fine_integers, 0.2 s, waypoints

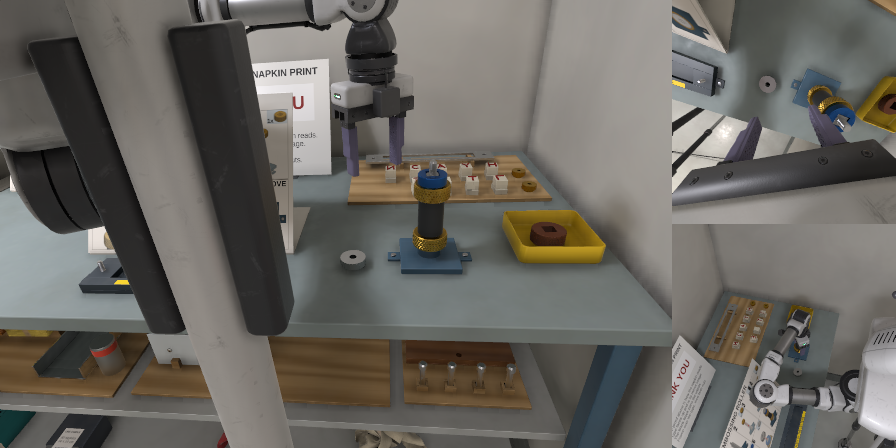R 509 -241 189, 0 0 -100, 56 -83 0, 66. Base. Camera -75 -261 407, 87 13 -48, 11 -99 -7
50908,-24136,18920,29982,9243,-19,6641,0,0,0

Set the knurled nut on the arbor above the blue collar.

50293,-20873,14135,28997,11947,15,6641,-5,-12,-2
